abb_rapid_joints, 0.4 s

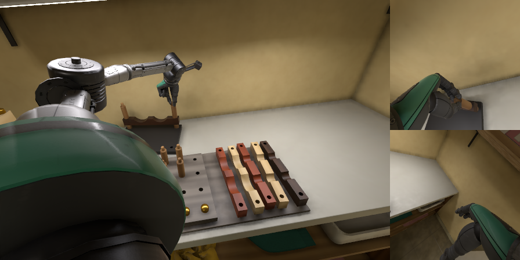R joints 84 35 -51 115 58 -111 61, 463 -96 333, 0 1 -100, 100 0 0, 96, tips 15 -12 123, 21 106 124, 4 106 125, -13 107 122, -28 104 102. L joints -40 98 32 66 62 -67 76, 408 756 156, 1 4 -100, -9 -100 -4, 4, tips 14 -34 124, 24 -52 126, 6 -54 124, -10 -42 59, -21 -41 54. Torso joints 297. Base. Head 56 33. Camera 81 69 520, 44 70 -57, 82 -57 -6
T_ROB_R: MoveAbsJ [84.4,35.0,-51.0,115.3,58.3,-110.5,61.3], vmax, fine, tool0;
T_ROB_R: g_MoveTo 96.0;
T_ROB_R: Set_thumb [14.9,-12.0,123.1];
T_ROB_R: Set_index [21.1,105.6,124.2];
T_ROB_R: Set_middle [3.9,106.3,125.3];
T_ROB_R: Set_ring [-12.6,106.7,121.6];
T_ROB_R: Set_little [-28.2,104.4,102.2];
T_ROB_L: MoveAbsJ [-40.0,98.0,31.7,65.6,62.2,-66.7,75.9], vmax, fine, tool0;
T_ROB_L: g_MoveTo 3.6;
T_ROB_L: Set_thumb [14.4,-34.5,124.4];
T_ROB_L: Set_index [23.9,-52.1,125.7];
T_ROB_L: Set_middle [5.6,-54.2,123.6];
T_ROB_L: Set_ring [-9.6,-41.6,59.0];
T_ROB_L: Set_little [-21.2,-40.7,53.9];
Set_torso [296.6];
Set_base [0.0,0.0,0.0];
Set_head [55.5,32.6];

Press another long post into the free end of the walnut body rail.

T_ROB_R: MoveAbsJ [84.5,35.1,-50.9,115.4,58.4,-110.6,61.4], vmax, fine, tool0;
T_ROB_L: MoveAbsJ [-37.7,97.2,32.0,66.8,61.1,-69.3,75.1], vmax, fine, tool0;
T_ROB_L: g_MoveTo 0.5;
T_ROB_L: Set_thumb [15.8,-42.2,122.5];
T_ROB_L: Set_index [23.4,-50.4,124.9];
T_ROB_L: Set_middle [5.5,-51.9,124.0];
T_ROB_L: Set_ring [-9.8,-41.0,59.4];
T_ROB_L: Set_little [-20.3,-39.9,54.4];
Set_base [0.0,0.1,0.0];
